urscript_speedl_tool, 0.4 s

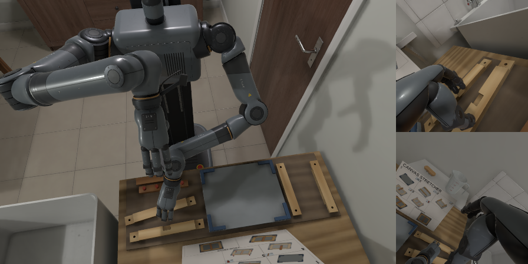R -105 575 293, 0 100 0, 10 0 -99, 96, tips 17 -13 122, 29 106 123, 6 107 125, -18 107 121. L -158 991 257, -10 99 -7, 17 8 98, 55, tips 17 -11 123, 27 -82 125, 6 -83 124, -16 -82 121. Base. Camera 1065, -2 85 52, 100 3 0

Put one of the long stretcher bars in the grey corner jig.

speedl(in_tool([0.000, 0.000, 0.000, 0.00, 0.00, 0.00]), a=5) # right
rq_move(0) # right
set_thumb([0.000, 0.000, 0.000]) # right
set_index([0.000, 0.000, 0.000]) # right
set_middle([0.000, 0.000, 0.000]) # right
set_ring([0.000, 0.000, 0.000]) # right
speedl(in_tool([-0.012, 0.021, 0.007, -0.09, -0.04, -0.84]), a=5) # left
rq_move(108) # left
set_thumb([0.000, 0.000, 0.000]) # left
set_index([0.000, 0.000, 0.000]) # left
set_middle([0.000, 0.000, 0.000]) # left
set_ring([0.000, 0.000, 0.000]) # left
set_base([0.000, 0.000, 0.000])
